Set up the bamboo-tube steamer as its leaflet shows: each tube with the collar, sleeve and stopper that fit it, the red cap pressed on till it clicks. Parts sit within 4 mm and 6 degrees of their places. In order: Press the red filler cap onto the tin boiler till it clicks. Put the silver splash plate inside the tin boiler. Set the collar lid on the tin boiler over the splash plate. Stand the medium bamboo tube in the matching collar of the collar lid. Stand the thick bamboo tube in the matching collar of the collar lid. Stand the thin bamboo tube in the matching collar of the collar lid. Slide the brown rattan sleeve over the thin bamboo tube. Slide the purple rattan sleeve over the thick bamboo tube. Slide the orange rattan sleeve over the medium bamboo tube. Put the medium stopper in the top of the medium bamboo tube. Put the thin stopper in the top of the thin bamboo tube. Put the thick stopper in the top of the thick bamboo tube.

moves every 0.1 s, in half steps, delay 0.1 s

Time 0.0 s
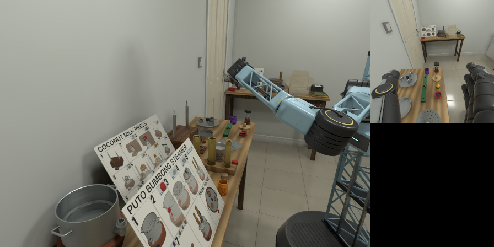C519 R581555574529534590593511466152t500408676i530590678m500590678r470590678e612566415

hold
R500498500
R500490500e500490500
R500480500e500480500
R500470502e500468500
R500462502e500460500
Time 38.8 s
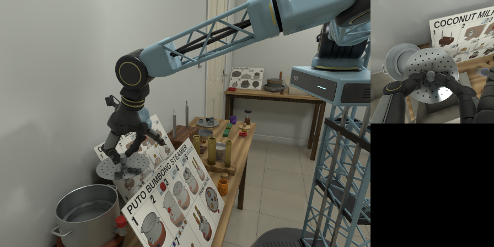C519 R453579398473593523564499577018t500474677i530626656m500516673r470627655e580478360

R468504391
R470514397498496501500
R476540424498494501500
R485564454
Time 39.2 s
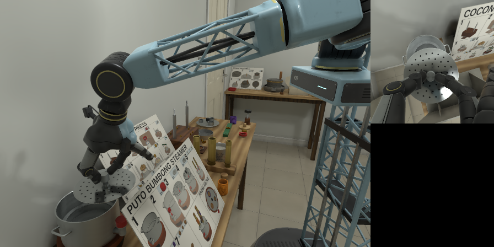C519 R447583377472593523562499578018t500474677i530626656m500516673r470627655e578487360

R495568482498496501500e488548501
R498552494
R500526500
hold
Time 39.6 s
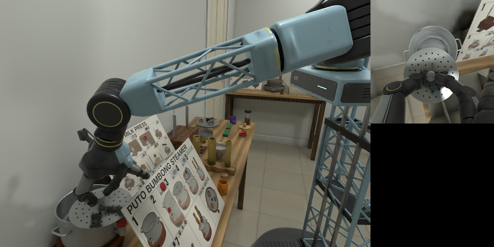C519 R446594374472593522561499579018t500474677i530626656m500516673r470627655e576494360

hold
hold
hold
hold
hold
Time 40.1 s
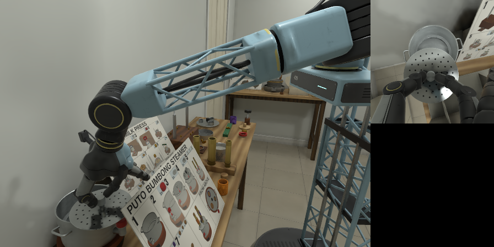C519 R446594374471593522561500579018t500474677i530626656m500516673r470627655e576494360

R501498502
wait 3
R485500513
R469500529
R455502541
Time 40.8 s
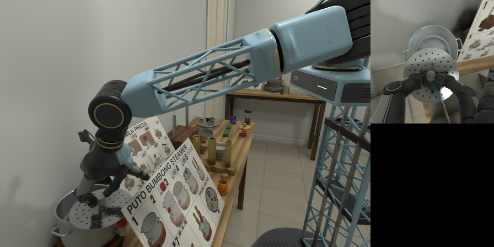C519 R445594375471593522561500580018t500474677i530626656m500516673r470627655e575494361

R452504543498500501500
R452504543
R455506541497500502500
R466514531e472518522
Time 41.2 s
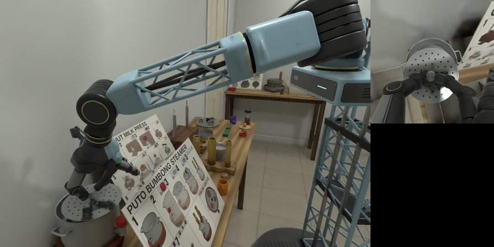C519 R436595384471593522561500579018t500474677i530626656m500516673r470627655e566495367

R479520519e485524513
R491522508e492518506
R497520502e493510505
R500522500
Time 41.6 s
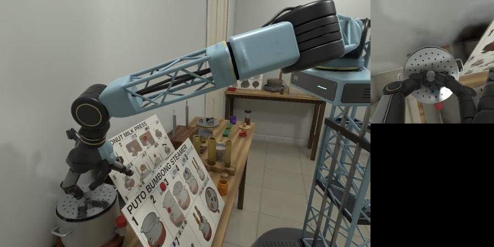C519 R430599388471593521561502579018t500474677i530626656m500516673r470627655e561499371

R500530500
R500546500
R501558502
R501556502
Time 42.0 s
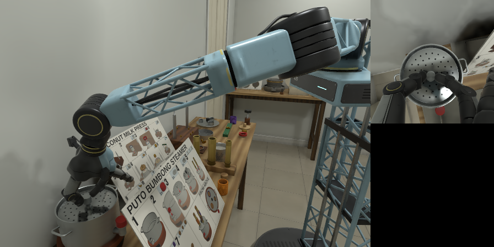C519 R430605388471593521561502579018t500474677i530626656m500516673r470627655e560503372

R500544500
R501526502
hold
Rt500501498
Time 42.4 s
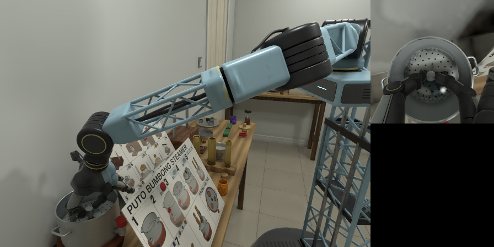C519 R430615388471593521561502579018t500475677i530626656m500516673r470627655e558508374

Rt500501497
R502502499m500490496
Rt500503500m500498500
R500502500t500503501m500503501
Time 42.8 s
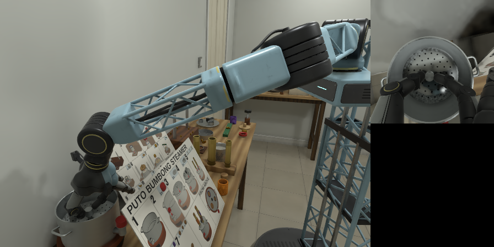C519 R430615388470593520561502579019t500471676i530626656m500513672r470627655e558508374

Rt500503501m500503501
R500502500t500502500m500503500
Rt500501500m500502500
R500496500t500498500m500504500
R501476502t500496500m500504501e505494494
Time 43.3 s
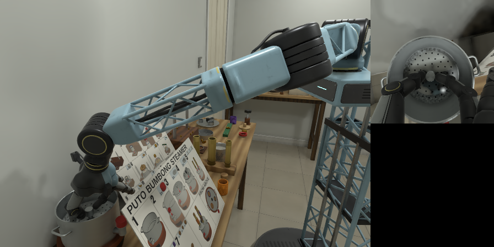C519 R430615388470593520561502579023t500472677i530626656m500518673r470627655e558508374

R501450502
R500420500500498500500t500497499m500505502r500499501
R501402504502496499500t500499499i500499501m500505503
R510402518502488496500t500500499m500505503
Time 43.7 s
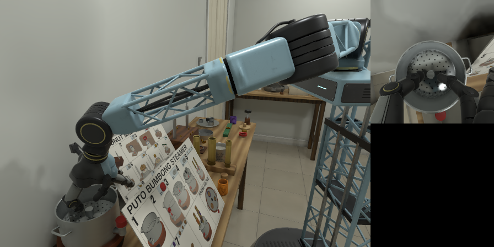C519 R430606388470593520560502580030t500468677i530626656m500522674r470626655e560503372

R524414534503480493500t500501499m500504502r500499501e519420489
R542438561503478493500i500499501e524422488
R557464585501480494500m500502501e523426491
R563482595502484496500e524426496
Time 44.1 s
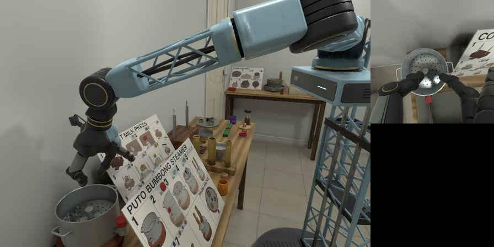C519 R435588395470594518550499587035t500469676i530625656m500527677r470625656e564486369

R566488595502488496500e515428504
R568492594502490496500e510432510
R566494598502488496500e501440516
R566496598503486493500
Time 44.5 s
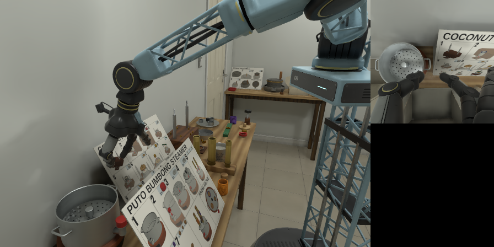C519 R449586414470594515540498591036t500469676i530625657m500528678r470625657e567470370

R566496598503486493500
R566496595503486493500e488440535
R567496597504484495500e486444539
R568496594504484495500e482446544
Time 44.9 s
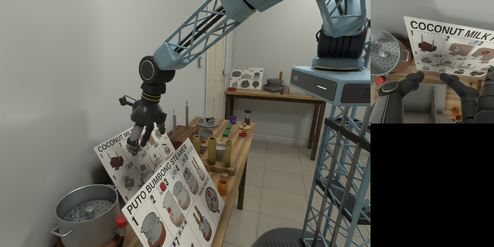C519 R462585434472595513530496595036t500469676i530625657m500528678r470625657e566456377

R566496595501486494500e478448549
R567496597501486494500e477454550
R567496597501484494500e475460552
R568498594503484493500e473466553
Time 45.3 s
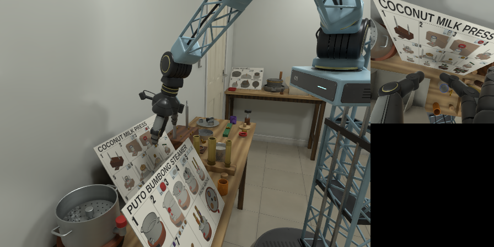C519 R478584457473596510517494598036t500469676i530625657m500528678r470625657e560443390

R566498595503484493500e472474551
R565496596501484494500e470480552
R566496598501484494500e468486552
R564496599501484494500e464492554
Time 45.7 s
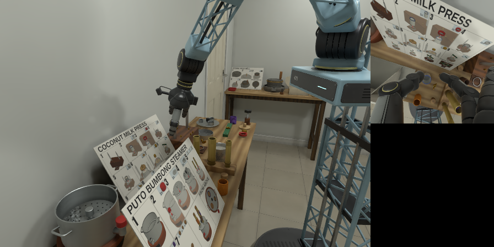C519 R492583476475596508505493600036t500469676i530625657m500528678r470625657e554438401

R560496600501484494500e462496558
R556496602501484494500e459500560
R556498602501484494500e456504567
R552498603501484494500e455508568
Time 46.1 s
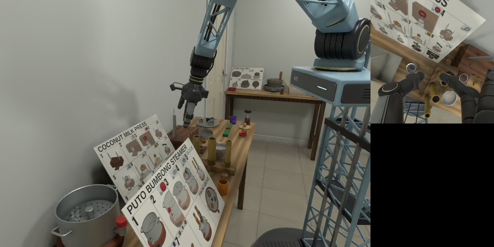C519 R504582497477597506492492599036t500469676i530625657m500528678r470625657e546438414

R550498604502484496500e456510574
R547496606502484496500e457512578
R544496608501484494500e458514583
R540496611501484494500e458518587
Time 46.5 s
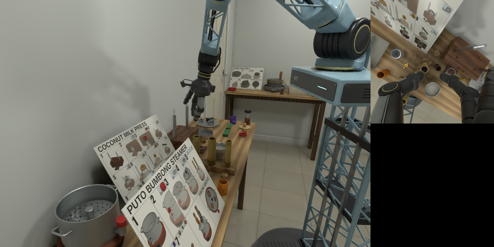C519 R513582516479598505482491598036t500469676i530625657m500528678r470625657e539440426

R538496610501484494500e463518591
R536496609502484496500e467520593
R533496611502484496500e470522594
R530496613502484496500e474522596
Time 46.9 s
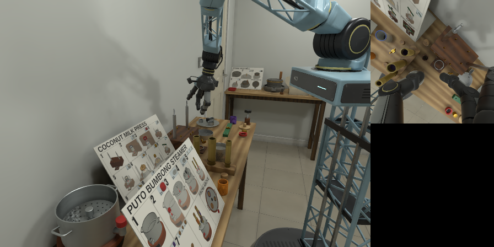C519 R522581542482598503468491594036t500469676i530625657m500528678r470625657e529445450

R525498614503484493500e479524595
R524496612501484494500e483526595
R522496612502484496500e488526596
R523496613502486496500e492528593
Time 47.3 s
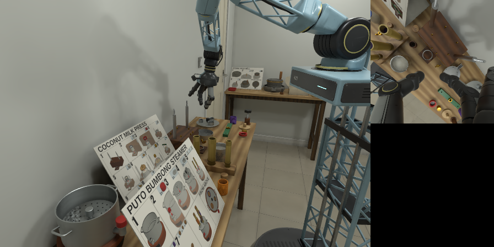C519 R526581563485599502458492590036t500469676i530625657m500528678r470625657e526449466

R521496614502486496500e496528596
R521496614502484496500e500528595
R520496613503484498500e505528594
R523496613503484498500e509530594
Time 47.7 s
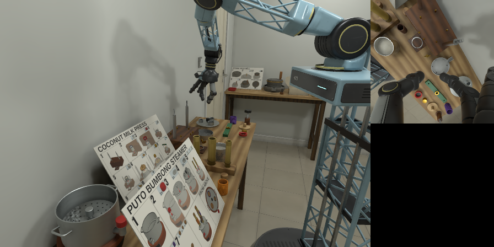C519 R531580586488599501448493585036t500469676i530625657m500528678r470625657e525455486

R522496612502484496500e513532593
R520496613502484496500e519530594
R520496613502484496500e522530592
R523496613503484498500e525534592
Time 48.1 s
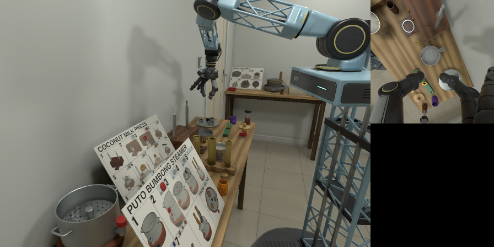C519 R535579610491600500437494578036t500469676i530625657m500528678r470625657e528461506

R522498612503484498500e529538592
R520504613503484498500e535540593
R520514610502482496500e539546592
R520530606502478496500e541558591
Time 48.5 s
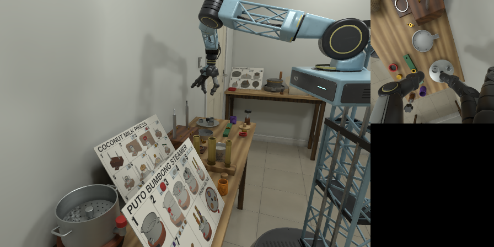C519 R539579634493600500428495570036t500469676i530625657m500528678r470625657e534469526

R518550600504478495500
R515572585505478497500
R512588570505478497500
R508600550503478498500e533582548
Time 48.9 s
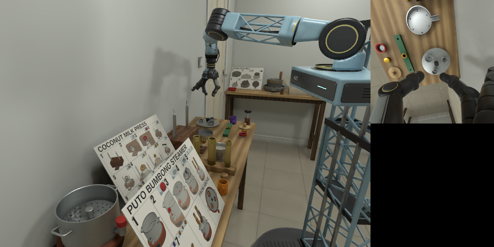C519 R543589655498600500418498558036t500469676i530625657m500528678r470625657e543483545

R505606535503480498500e527584535
R501608519503482498500e520576522
R498600508503486498500e515566511
R498580501504490499500e507552507
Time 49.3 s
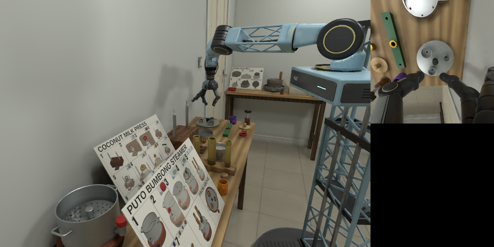C519 R545610663500600501411500545036t500469676i530625657m500528678r470625657e550500554

R499556498504492499500
R499528498
hold
hold
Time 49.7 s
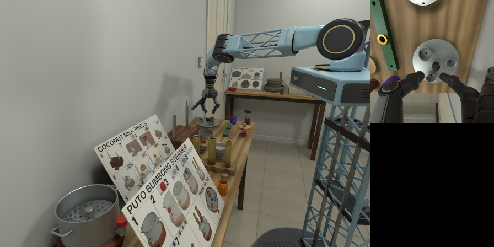C519 R545623663502600503408500539036t500469676i530625657m500528678r470625657e552509555

R500500500500500500500
hold
hold
hold
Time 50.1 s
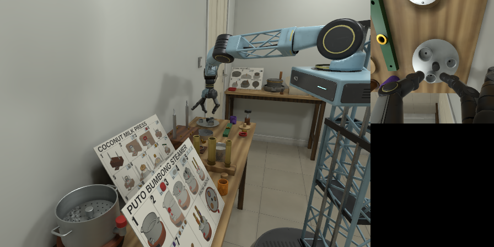C519 R545623664501600503408500539036t500469676i530625657m500528678r470625657e552509555

hold
R499500498
R501500497
hold
hold
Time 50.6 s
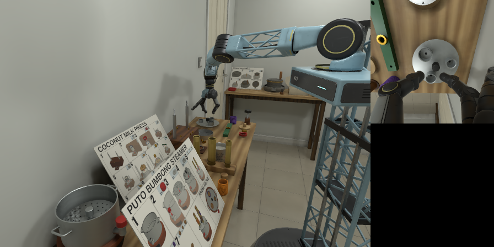C519 R545623663501600503408500539036t500469676i530625657m500528678r470625657e552509555

hold
R490512502
R479526505
R481544504
R491552501
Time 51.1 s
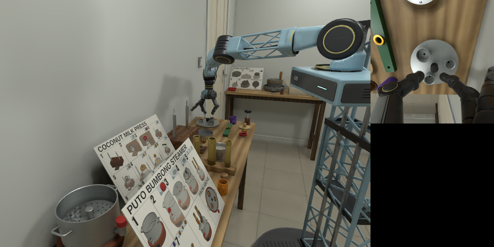C519 R543625664502600503408500539036t500469676i530625657m500528678r470625657e553511556

R500548500
R502536499
R497520499
hold
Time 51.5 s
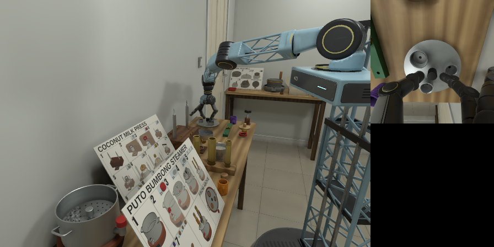C519 R542635664502600503408501540036t500469676i530625657m500528678r470625657e556518558

hold
Rm500501500
Rt500501500m500498500
Rt500505500m500495500
Rt500508500m500492500
Rt500505500m500495500
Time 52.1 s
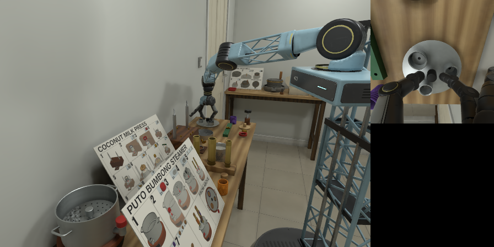C519 R541636664501600503408500539033t500470676i530625657m500526678r470625657e556518558

Rt500505500m500495500
Rt500501499m500498499r500499501
Rt500507498i500497502m500489496r500495504
Rt500511496i500493506m500482493r500493506
R500494500t500513495i500493506m500480492r500493506e497502495
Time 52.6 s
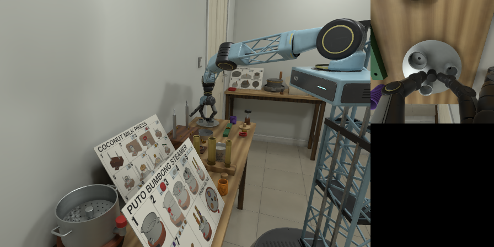C519 R541636664501600503408500539021t500476676i530622659m500520677r470622659e557518558

R502474499500502500500t500514495i500492506m500480492r500492506e489488491
R500448500500506500500t500515495i500492506m500480492r500492506
R500418500500510500500t500515495i500492506m500478491r500492506
R501398497500516500500t500517494i500492505m500475489r500492505
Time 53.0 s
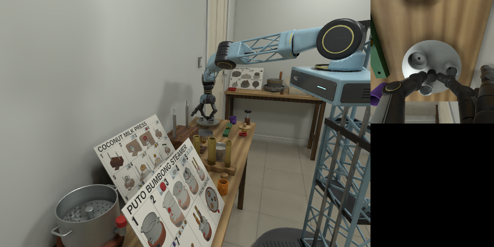C519 R541631664501600503409500541019t500477675i530614666m500519677r470614665e555516557

R500388486500522500500t500518493i500492505m500473488r500492505e464422469
R499390467500526500500i500494504r500492505e452424453
R498406438499526498500i500493504r500492504e443428435
R499424415499524498500e437426417
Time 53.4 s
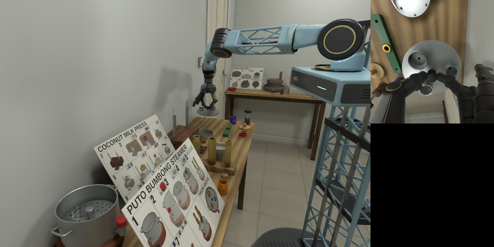C519 R542607660501600503417499556019t500477675i530605672m500519677r470604672e544496547

R500444398499520498500i500498501r500496502e438430407
R500454391499518498500i500498501r500495502e443438403
R500466388499518498500e449446402
R501472385498516497500e455454404
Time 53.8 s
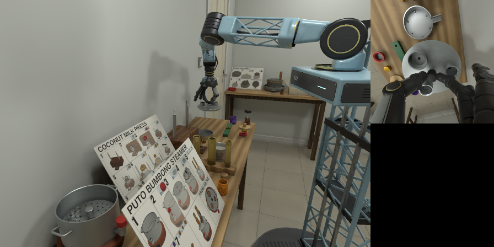C519 R541597642501600504425498566019t500477675i530601674m500519677r470598675e534485532

R501474385498516497500e462456407
R499478384496518498500e467460404
R499478384499518498500e472460403
R499478384499518498500e476462402
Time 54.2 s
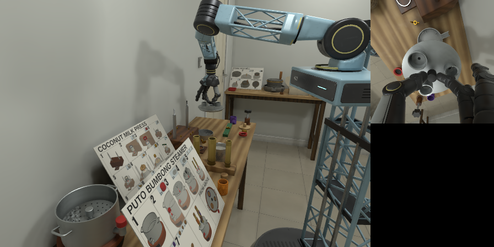C519 R542592615502600503435499576019t500477675i530599675m500519677r470595676e525472506

R499478384499518498500e482464403
R499478384497520499500e485466398
R498478385497520499500e491466399
R501478385499518498500e496464396
